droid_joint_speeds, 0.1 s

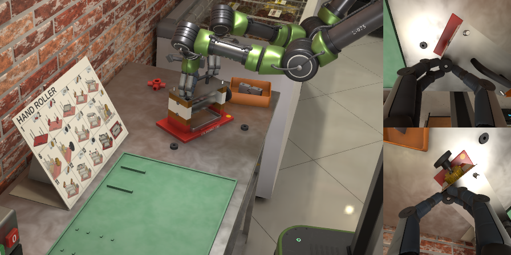R joints -18 23 82 -41 -103 -99, 598 -130 1009, 0 0 -100, -27 96 0, 14, tips 0 -17 144, 12 8 144, -12 20 146. L joints -10 37 59 40 -98 91, 655 46 1009, 0 0 -100, -25 -97 0, 16, tips 0 17 144, 12 -20 146, -12 -11 144. Torso joints 762. Base. Camera 533 1580 1859, 6 -84 -54, -99 -11 7

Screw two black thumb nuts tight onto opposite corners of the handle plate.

[0.00, -0.01, 0.02, 0.00, 0.00, 0.00, 1.00, 0.000, 0.000, 0.000, 0.000, 0.000, 0.000, 0.000, 0.000, 0.000, 0.00, -0.01, 0.02, 0.00, -0.01, 0.01, 1.00, 0.000, 0.000, 0.000, 0.000, 0.000, 0.000, 0.000, 0.000, 0.000, 0.000, 0.000, 0.000, 0.00]
